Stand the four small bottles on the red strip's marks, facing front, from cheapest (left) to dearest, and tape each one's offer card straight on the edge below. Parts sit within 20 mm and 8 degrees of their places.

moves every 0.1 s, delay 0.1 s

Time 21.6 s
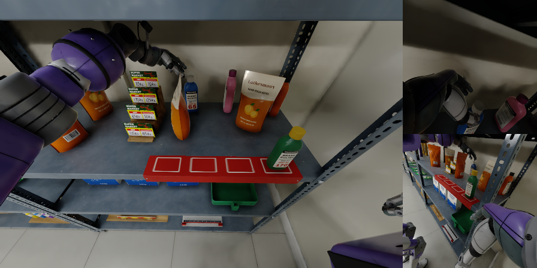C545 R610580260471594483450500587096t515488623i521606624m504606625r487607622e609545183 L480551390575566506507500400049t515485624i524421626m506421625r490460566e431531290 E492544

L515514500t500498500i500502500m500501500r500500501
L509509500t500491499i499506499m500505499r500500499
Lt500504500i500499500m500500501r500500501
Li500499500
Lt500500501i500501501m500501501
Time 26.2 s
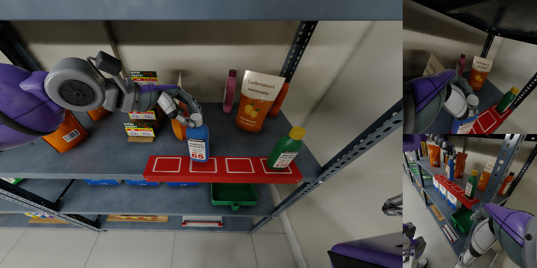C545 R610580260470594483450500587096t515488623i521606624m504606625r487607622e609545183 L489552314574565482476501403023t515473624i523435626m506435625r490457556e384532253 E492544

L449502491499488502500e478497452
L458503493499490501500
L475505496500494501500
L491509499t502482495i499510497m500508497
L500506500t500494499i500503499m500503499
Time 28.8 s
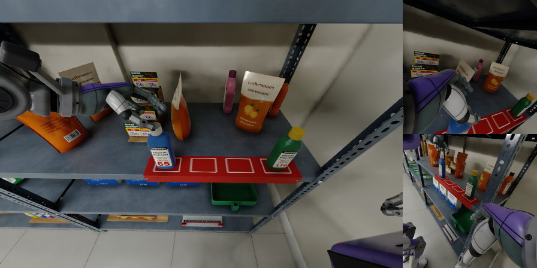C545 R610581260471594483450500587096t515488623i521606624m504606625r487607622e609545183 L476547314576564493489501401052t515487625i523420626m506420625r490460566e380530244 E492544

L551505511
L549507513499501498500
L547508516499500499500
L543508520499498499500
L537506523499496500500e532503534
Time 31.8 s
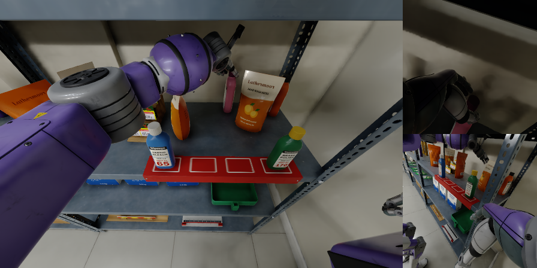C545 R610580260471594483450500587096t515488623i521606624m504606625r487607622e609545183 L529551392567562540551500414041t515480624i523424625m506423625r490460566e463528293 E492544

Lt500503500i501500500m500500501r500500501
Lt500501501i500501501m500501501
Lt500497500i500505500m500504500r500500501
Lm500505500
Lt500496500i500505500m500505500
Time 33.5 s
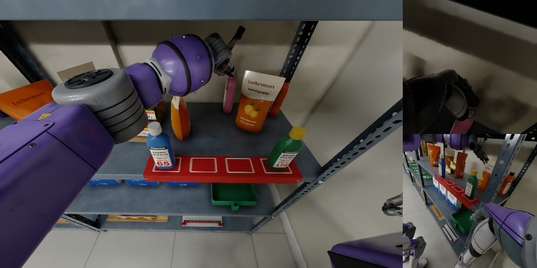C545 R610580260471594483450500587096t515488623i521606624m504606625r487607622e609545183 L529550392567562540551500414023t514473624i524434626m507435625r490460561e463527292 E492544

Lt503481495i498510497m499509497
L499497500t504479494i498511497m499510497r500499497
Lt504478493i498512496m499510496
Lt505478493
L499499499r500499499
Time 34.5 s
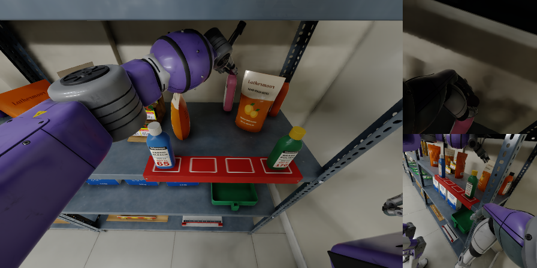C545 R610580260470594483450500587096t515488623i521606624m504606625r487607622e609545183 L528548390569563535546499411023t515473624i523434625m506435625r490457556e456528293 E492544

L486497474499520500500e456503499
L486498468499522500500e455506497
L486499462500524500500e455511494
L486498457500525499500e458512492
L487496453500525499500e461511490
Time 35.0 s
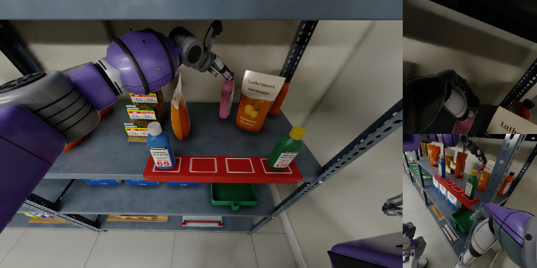C545 R610580260470594483450500587096t515488623i521606624m504606625r487607622e609545183 L522548373577564507510499400023t515473624i523434625m505436625r489457555e434531291 E492544

L488496453500524499500e467511490
L490493456501522499500e475511491
L491492461500519499500e481509492
L491493463500518499500e482506492
L490492464500518499500e485506493
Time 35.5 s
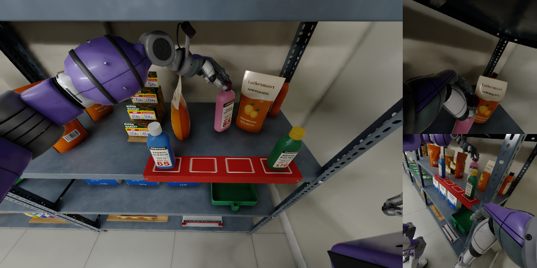C545 R610580260470594483450500587096t515488623i521606624m504606625r487607622e609545183 L516546350574563478472500404023t515473624i523434625m505436624r489457555e420536286 E492544

L489491463500518499500m500508498
L487493458500520499500
L484496454500522499500
L481501454499524498500
L479507457499524498500
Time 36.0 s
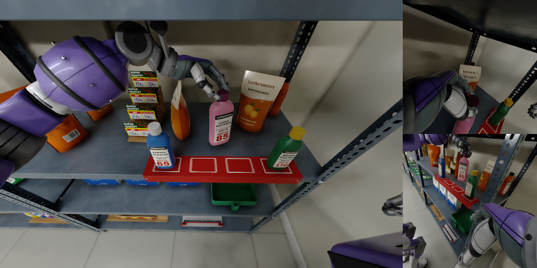C545 R610580260470594483450500587096t515488623i521606624m504606625r487607622e609545183 L509543327563563455441502419023t515473624i523434625m506436625r489457555e413542281 E492544

L479513464499521497500
L480515471499518496500
L487511482499511497500e494510493
hold
L499499499
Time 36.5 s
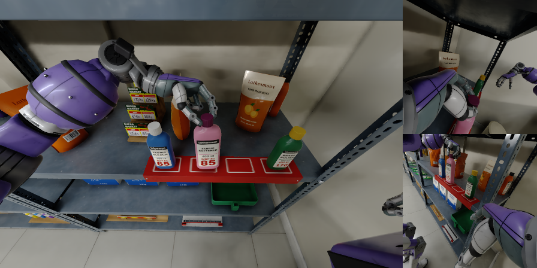C545 R610580260471594483450500587096t515488623i521606624m504606625r487607622e609545183 L500549312551560438421505439023t516473624i523434625m505436625r489457555e409548277 E492544

L500499500499501500500
hold
hold
hold
L499500499501502500500
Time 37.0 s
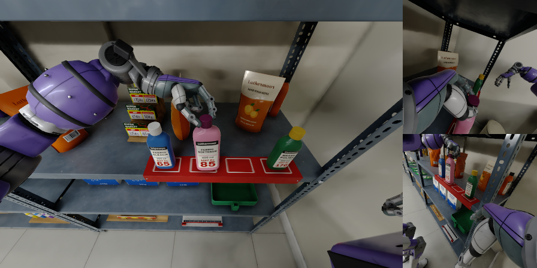C545 R610580260471594483450500587096t515488623i521606624m504606625r487607622e609545183 L500549312551560438420504440023t515473624i523434625m505436625r489457555e409548277 E492544

L499502499502505501500
L499503499502506502500t502478493m500508497
L499502498502506502500
L498502498502505501500
L499503498501503501500t502483495i499509497m500506497
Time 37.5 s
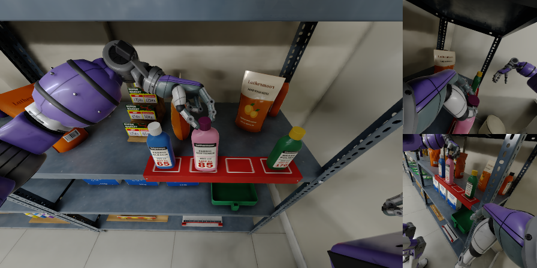C545 R610580260471594483450500587096t515488623i521606624m504606625r487607622e609545183 L500550311544563435415504447023t515473624i523434625m506436625r489457555e411548279 E492544

L499503499501502501500t500494499i500503499m500502499
Lt500501500i500499500m500499500
Lt499502500
Lt499502500i499499500m500498500
Lt499502500i499498500m500498500
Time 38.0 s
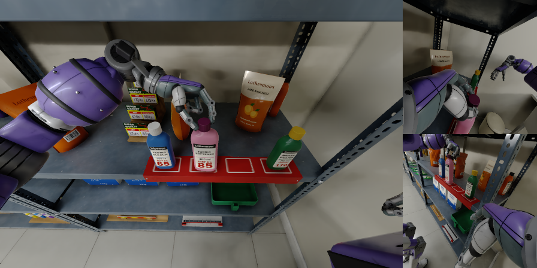C545 R610580260471594483450500587096t515488623i521606624m504606625r487607622e609545183 L499551311542564435414504449026t515475624i523432626m506434625r489457555e412548279 E492544

L500500500t500505500i500495500m500493500r500501502
Lt500509500i500490499m500490500r500501505
Lt500507500i501491499m500491500r501502508
Li501495500r501502506
Li500500501r500501505
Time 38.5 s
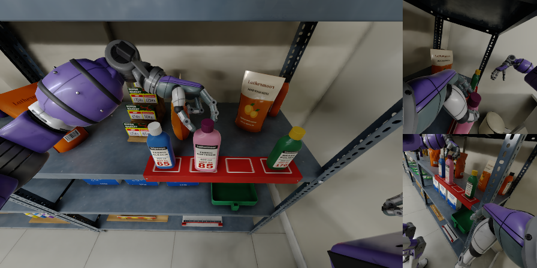C545 R610580260471594483450500587096t515488623i521606624m504606625r487607622e609545183 L499551311542564435414504449045t515483624i523421625m506424625r490459562e412548279 E492544

Lr500500503
hold
hold
L499494502r500500501
L497488503
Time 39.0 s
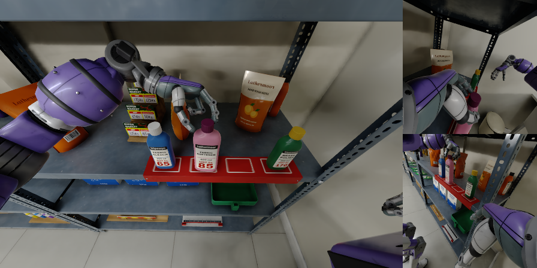C545 R610580260471594483450500587096t515488623i521606624m504606625r487607622e609545183 L499550311542564435414504449046t515484624i523422626m506423625r490460566e412548279 E492544

L496483505
L494483504
L482488499499497499500
L470495493498495498500
L463503487498494499500e466504474
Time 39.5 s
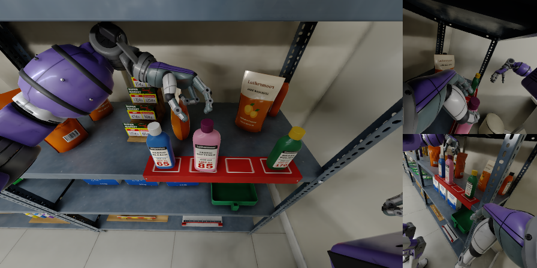C545 R610580260470594483450500587096t515488623i521606624m504606625r487607622e609545183 L492544311545563436416505446046t515484624i523422626m506423625r490460566e407546277 E492544

L463507483498494499500
L467508479498494500500
L470506478498494501500
L473504477498495503500
L474503476498495504500
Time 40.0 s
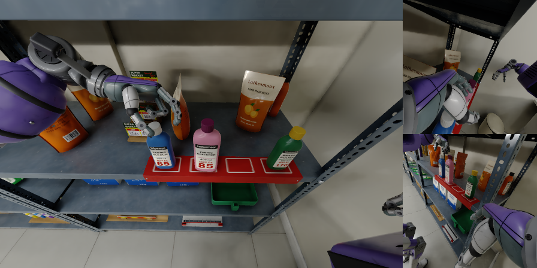C545 R610580260470594483450500587096t515488623i521606624m504606625r487607622e609545183 L475547301551561440423502436046t515484624i523422626m506423625r490460566e391547260 E492544

L475503476497495504500
L475504477497494504500
L475505477498494505500e480488464
L473504476498493507500
L473502475498493507500
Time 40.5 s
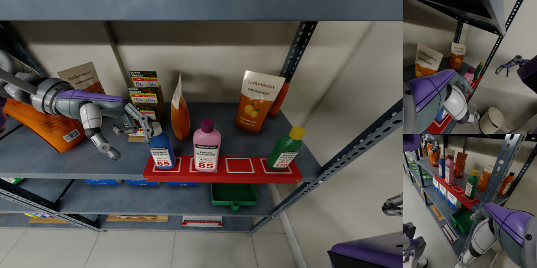C545 R610580260470594483450500587096t515488623i521606624m504606625r487607622e609545183 L462549288552564443431493428046t515484624i523422626m506423625r490460566e380542241 E492544

L473499475498493507500
L471494475499493508500
L467491473500492508500
L464488470502491507500
L461487467503491506500
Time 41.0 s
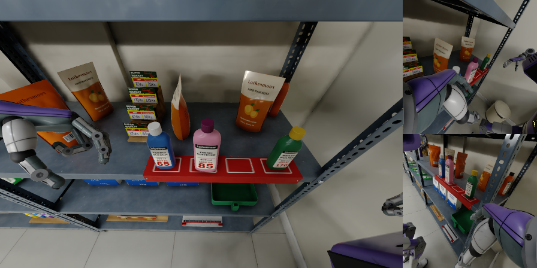C545 R610580260470594483450500587096t515488623i521606624m504606625r487607622e609545183 L446546274552570451445484418046t515484624i523422626m506423625r490460566e375530214 E492544

L460488466504492503500e510465428
L460491465506493499500e519470427
L462497466508495493500
L466501470508496489500
L478502481506498492500
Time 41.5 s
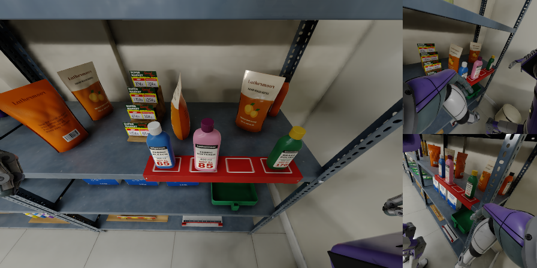C545 R610580260470594483450500587096t515488623i521606624m504606625r487607622e609545183 L427542257561572467455497411046t515484624i523422626m506423625r490460566e385516179 E492544

hold
L499501500
hold
hold
B500503499
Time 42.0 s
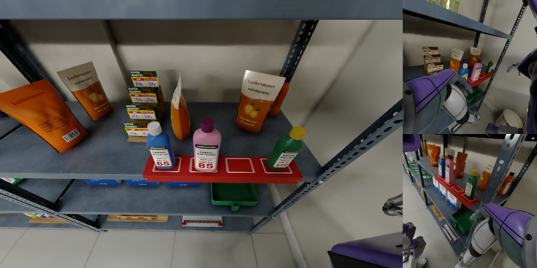C545 R610580260471594483450500587096t515488623i521606624m504606625r487607622e609545183 L425543255563571468455500411046t515484624i523422626m506423625r490460566e386516176 E492544

B500507498
B499512496
B499517494
B499522492
B499526491
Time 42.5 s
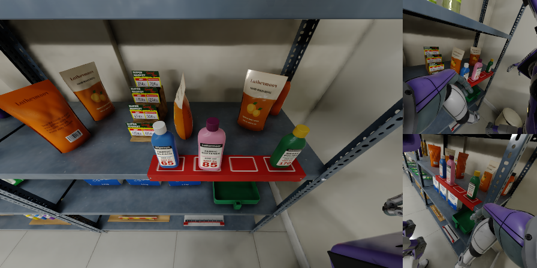C545 R610580260470594483450500587096t515488623i521606624m504606625r487607622e609545183 L425543255563571468455500411046t515484624i523422626m506423625r490460566e386516177 E492544

B498529490
B498533489
B498535488
B498537487
B498538486
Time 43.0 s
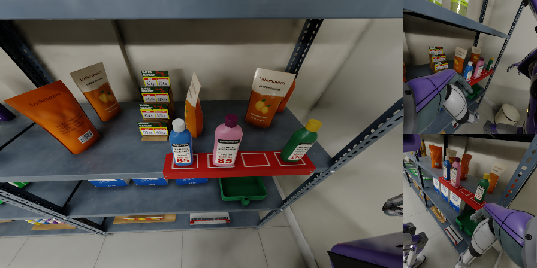C545 R610580260470594483450500587096t515488623i521606624m504606625r487607622e609545183 L425543255563571468455500411046t515484624i523422626m506423625r490460566e386516177 E492544

B498538486
L500500500 B498538487
B498538488
B498536488
B498533488
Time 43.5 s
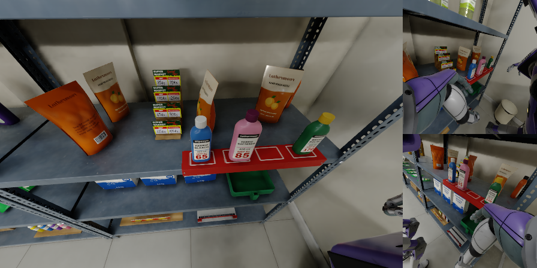C545 R610580260471594483450500587096t515488623i521606624m504606625r487607622e609545183 L425543255563571468455500411046t515484624i523422626m506423625r490460566e386516177 E492544

B499530489
B499527490
B499522492
B499519494
B499514496
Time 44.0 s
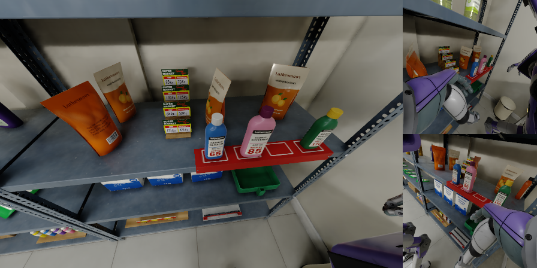C545 R610580260471594483450500587096t515488623i521606624m504606625r487607622e609545183 L425543255563571468455500411046t515484624i523422626m506423625r490460566e386516177 E492544

B499508497
B500503498
hold
hold
hold
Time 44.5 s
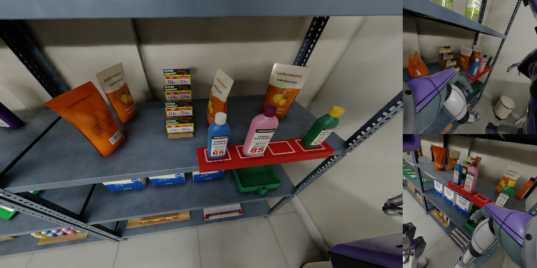C545 R610580260471594483450500587096t515488623i521606624m504606625r487607622e609545183 L425543255563571468455500411046t515484624i523422626m506423625r490460566e386516176 E492544

hold
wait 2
E498500
E481500
E454500
E426500
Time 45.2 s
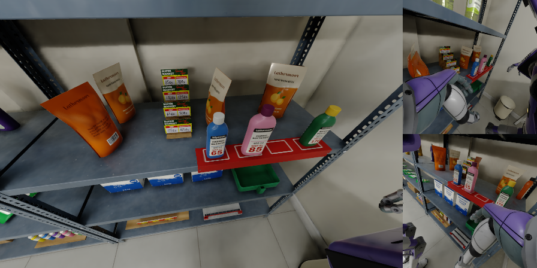C545 R608580267472594481445500583096t515488623i521606624m504606625r487607622e612545190 L423543250565571472461500408046t515484624i523422626m506423625r490460566e390516169 E488544

E414500
E424500
hold
hold
hold
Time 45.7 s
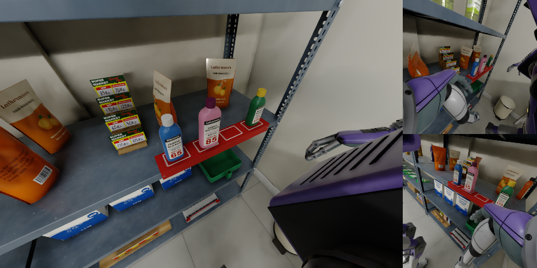C545 R588580301480594473420500560096t515488623i521606624m504606625r487607622e618545229 L420543223570571496494500400046t515484624i523422626m506423625r490460566e415516136 E469544

hold
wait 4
Rr500497501
Ri501500500m501500500r500476499
Ri502500500m502500500r501442481
Ri502500500r502440455
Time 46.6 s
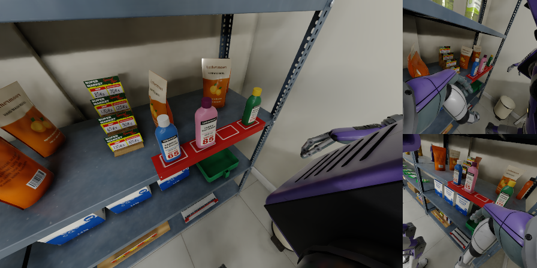C545 R588580301480594473420500560096t515488623i522605624m504606625r487590622e618545230 L420543223570571496494500400046t515484624i523422626m506423625r490460566e416516135 E469544

Rr503463450
hold
Rr501499486
Rr500500494
R498498504502501502500t500504501i500493501m500496500
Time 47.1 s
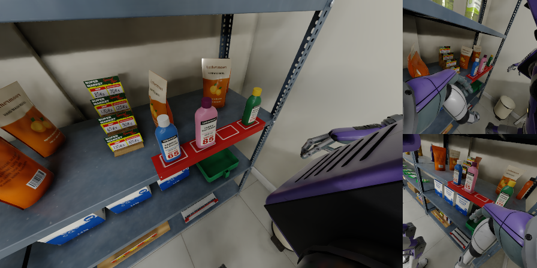C545 R588580301480594473420500560096t515488623i523606624m506606625r490540569e618545230 L420543223570571496494500400046t515484624i523422626m506423625r490460566e416516135 E469544

R493492518510504508500t500509501i500488501m500491500
R488487531517507514500t500511501i501486501m500488500
R486484537520509517500t500513500i501488500m500488500
R485483538520510518500t500512500i500489500m500488500
R485482537521510518500t500513500i500490500m500488500
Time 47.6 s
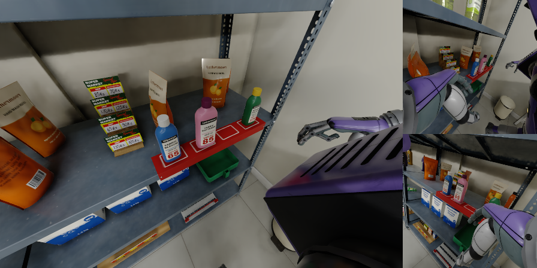C545 R582574315459591498429470564073t515502624i524588626m506592625r490540566e615556233 L420543223570571496494500400046t515484624i523422626m506423625r490460566e416516135 E469544

R486482536521510517500t500507500i500496500m500494500
R486481536521511517500t500505500i500497500m501495500
R486481535520511517500t500504500i500497500e481538512
R485480534520511518500t500499500i500499500m500499500e477540514
R485480534520512518500t500504500i500497500m500497500e474540516
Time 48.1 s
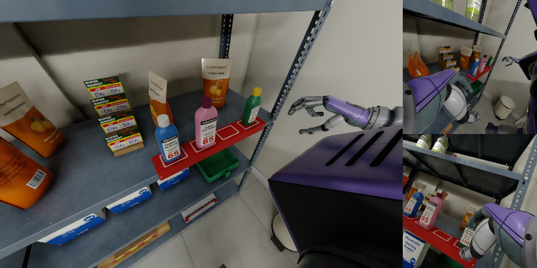C545 R573563336436567538458429556053t515513624i524580626m507582625r490540566e607575239 L420543223570571496494500400046t515484624i523422626m506423625r490460566e416516135 E469544

R485480532519513517500t500501500i500501500m500498500e471537516
R484480531518514517500t500501500m500499500e467537518
R483478530517515517500e463536521
R482478530516516517500e459534523
R481477530516517518500
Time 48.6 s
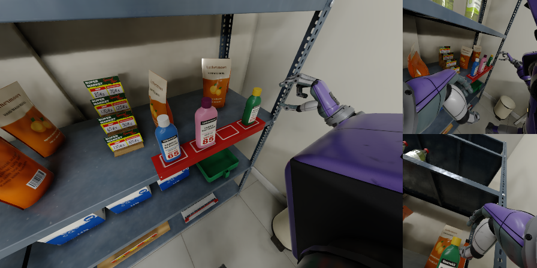C545 R564550354434529570496406535052t515514624i524580626m506580625r490540566e589593249 L420543223570571496494500400046t515484624i523422626m506423625r490460566e416516135 E469544

R479476532514518518500
R478476532512519518500
R478475533509519518500
R478476535506519519500
R479478535503518518500
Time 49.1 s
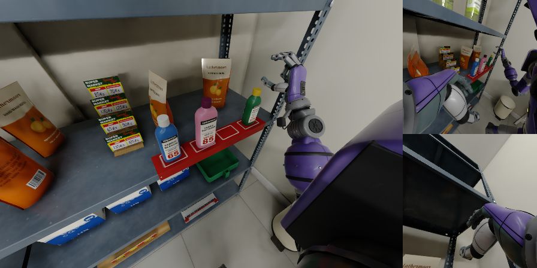C545 R554536372458493590535407509052t515514624i524580626m506581625r490540566e562604267 L420543223570571496494500400046t515484624i523422626m506423625r490460566e416516135 E469544

R481482534500516516500
R484486534497514514500
R487490535494511513500e477486535
R489493536491509513500e483483534
R491496537489507512500e484481534
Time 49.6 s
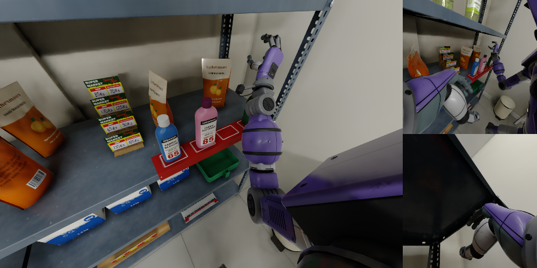C545 R546528390485489598560420500052t515514624i524580626m506581625r490540566e543598286 L420543223570571496494500400046t515484624i523422626m506423625r490460566e416516135 E469544

R491498539487506512500e482478534
R493501540485504512500
R494503539483501512500
R495504536483499511500
R496506534483498511500
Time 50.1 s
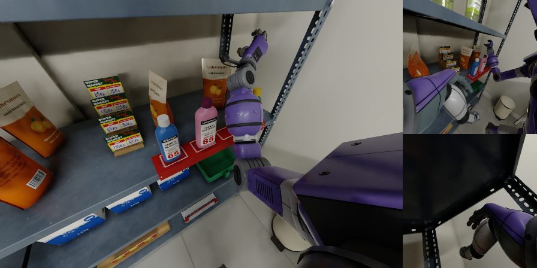C545 R542528410492512599576437514052t515514624i524580626m506581625r490540566e534585303 L420543223570571496494500400046t515484624i523422626m506423625r490460566e416516135 E469544

R496508535481496512500
R495511535479493513500
R495515533478489513500
R497519530478487513500
R498522527479485514500
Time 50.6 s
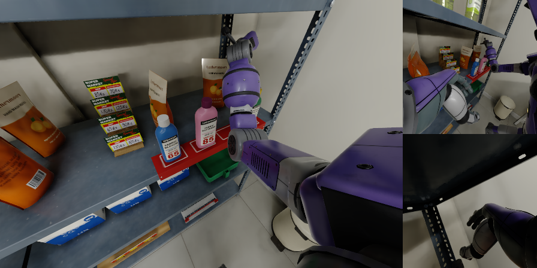C545 R538534428474542587584464542052t515514624i524580626m506581625r490540566e532568316 L420543223570571496494500400046t515484624i523422626m506423625r490460566e416516135 E469544

R499524523481484514500
R500525518483484513500
R501521512486486511500
R501513506492492507500
hold
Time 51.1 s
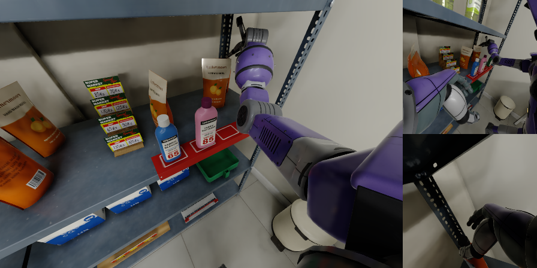C545 R535546436444557560573499569052t515514624i524580626m506581625r490540566e538554323 L420543223570571496494500400046t515484624i523422626m506423625r490460566e416516135 E469544

hold
hold
hold
hold
R496507506t500501500i500499500m500499500
R491513512
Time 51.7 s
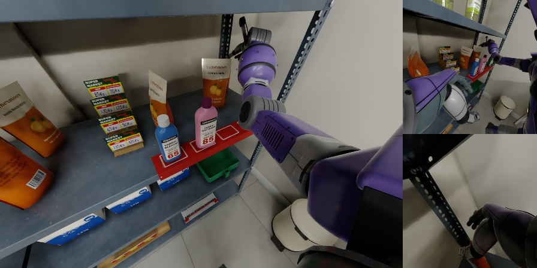C545 R535548437443557560572500569052t515514624i524580626m506581625r490540566e538553323 L420543223570571496494500400046t515484624i523422626m506423625r490460566e416516135 E469544

R489515514t500507499i500496499m500496499r500500499
R491513511t500502500i500498500m500498500r500501500
R495508506t500504500i500497500m500497500
Rt501512499i499494500m500494499r500500498
Rt500502500i500498500m500499500r500499500
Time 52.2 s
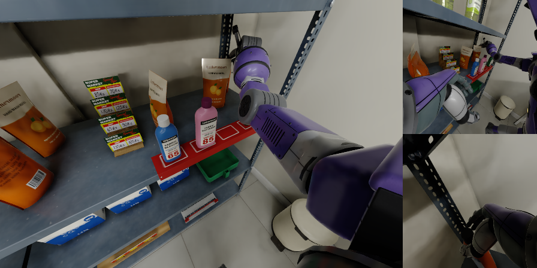C545 R531553442443556560572500569040t516521624i524576625m506576625r490541566e538550324 L420543223570571496494500400046t515484624i523422626m506423625r490460566e416516135 E469544

Ri500498500m500498500r500500501
Rt499501501i500496500m500496501
Rt500503500i500495500m500496500
Rt500504500i500495500m500495500
Rt500504500i500495500m500495500
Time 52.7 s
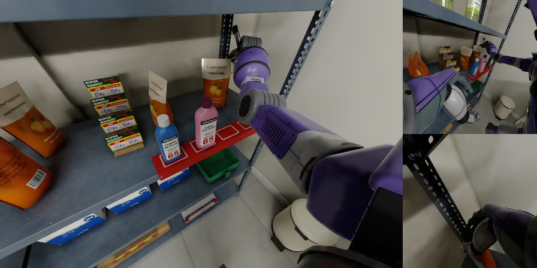C545 R531553442443556560572500569031t515524624i523569625m506571625r490541567e538550324 L420543223570571496494500400046t515484624i523422626m506423625r490460566e416516135 E469544

Ri500495500
Rt500504500i500495500m500495500
Rt500505499i500498499m500498499r500500499
Rt501514496i499495498m500495497r500500497
Rt502522493i499491497m499491496
R500499500t502522493i499490497m499490496r500500497
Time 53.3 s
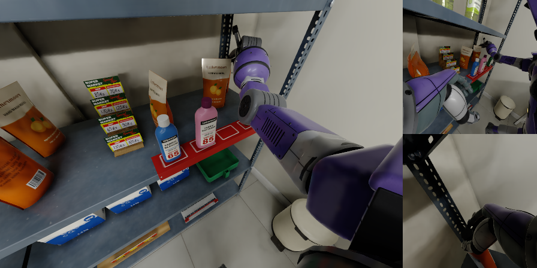C545 R531553442443557560572500569024t515528624i524567625m506567625r490541564e538550324 L420543223570571496494500400046t515484624i523422626m506423625r490460566e416516135 E469544

R500494500i499488497m499489496r500500497
R501490500
R501490500r500500497
Ri498489497
R500497500r500501497
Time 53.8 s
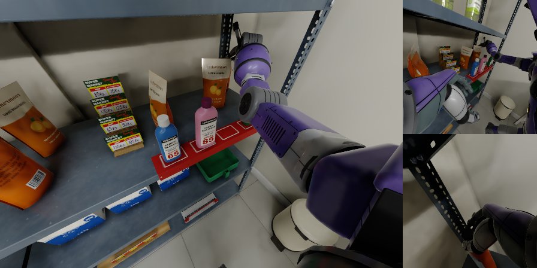C545 R532551442443557560572500569024t514528624i524566625m505567625r490541560e538548324 L420543223570571496494500400046t515484624i523422626m506423625r490460566e416516135 E469544

hold
hold
Rr500501498
hold
hold
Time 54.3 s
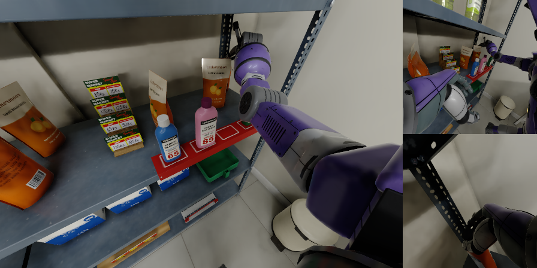C545 R532550442443557560572500569024t514528624i523566625m505567625r490542557e538548324 L420543223570571496494500400046t515484624i523422626m506423625r490460566e416516135 E469544

R507491488500504500500
R515485475500508500500
R520483461501510499500
R521487453501512499500
R518494447501512500500
